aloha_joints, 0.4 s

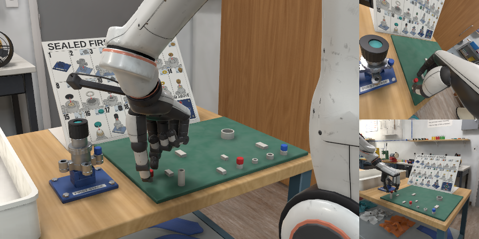R joints -4 0 129 -62 48 80, 538 -65 46, 0 1 -100, 60 -80 -1, 17, tips 21 40 177, 22 94 178, 9 61 105, -14 57 94, -30 55 84. Torso joints 448. Base. Camera -97 340 406, 75 -57 -32, -61 -79 0
[-0.067, -0.008, 2.248, -1.077, 0.833, 1.391, 0.12, 0.021, 0.040, 0.177, 0.022, 0.094, 0.178, 0.009, 0.061, 0.105, -0.014, 0.057, 0.094, -0.030, 0.055, 0.084, 0.448, 0.000, 0.000, 0.000]

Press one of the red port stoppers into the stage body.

[-0.069, -0.001, 2.260, -1.099, 0.813, 1.432, 0.08, 0.022, 0.042, 0.177, 0.022, 0.089, 0.178, 0.009, 0.062, 0.105, -0.015, 0.057, 0.094, -0.030, 0.055, 0.085, 0.448, 0.000, 0.000, 0.000]
